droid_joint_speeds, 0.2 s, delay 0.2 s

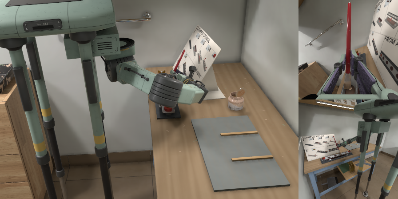R joints 75 100 -118 134 12 47 -98, 497 157 140, -18 98 -4, 87 14 -47, 12. Torso joints 613. Base. Camera 150 -1249 809, 13 86 -49, 98 -17 -4

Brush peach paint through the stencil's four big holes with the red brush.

[-0.12, -0.06, 0.05, -0.19, 0.00, 0.05, 0.09, 1.00, 0.000, 0.000, 0.000, 0.00]
